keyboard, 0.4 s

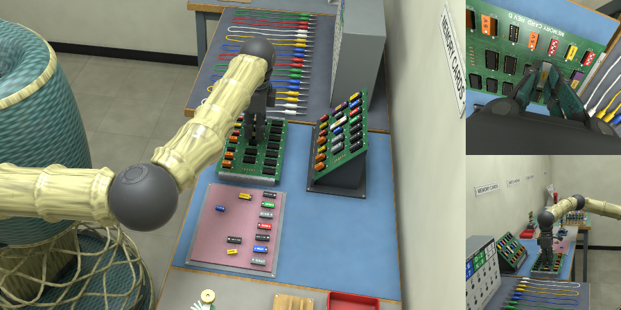R 57 865 992, 0 100 0, 17 0 98, 15. Camera 911, 0 69 72, 100 0 0

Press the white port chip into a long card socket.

> r4 z15
